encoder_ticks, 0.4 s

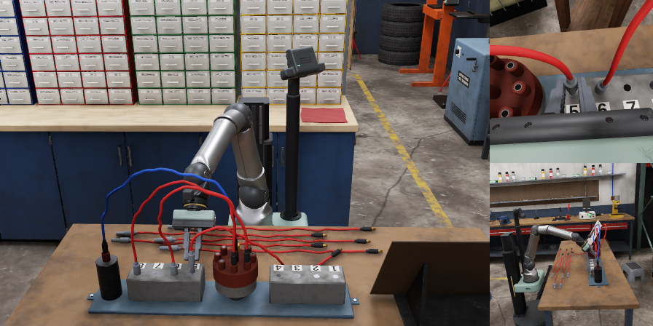R joints 22 16 6 89 17 32 -27, 674 -153 140, 71 -2 -71, -2 -100 1, 17. Torso joints 249. Base. Camera 1818 38 917, -91 -4 -41, -3 100 -2
2294,2232,2111,3059,2245,2417,1737,17,249,0,0,2048

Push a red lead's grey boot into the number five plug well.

2305,2234,2120,3069,2266,2404,1721,0,249,0,0,2048
